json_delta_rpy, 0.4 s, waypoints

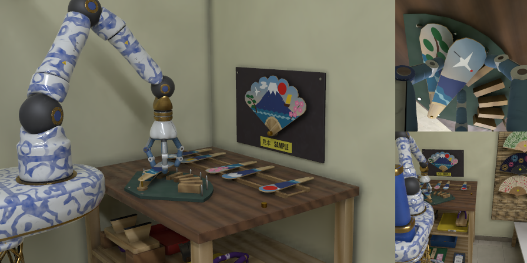R 458 48 49, -1 4 -100, 50 -86 -4, 72, tips 0 -38 147, 40 25 147, -40 24 147. Base. Camera -391 -1358 473, 56 80 -19, 82 -58 -3

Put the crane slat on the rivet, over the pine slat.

{"arm": {"position": {"x": 0.4, "y": -0.7, "z": -9.0}, "rotation": {"roll": 0.7, "pitch": 0.5, "yaw": 0.1}, "grip": 0.48, "thumb": {"thumb_x": 0.0, "thumb_y": 3.9, "thumb_z": -0.3}, "index": {"index_x": -0.2, "index_y": -1.9, "index_z": 0.0}, "middle": {"middle_x": 0.1, "middle_y": -0.8, "middle_z": 0.0}}, "base": {"forward": -0.1, "left": 0.0, "turn_left": 0.0}}
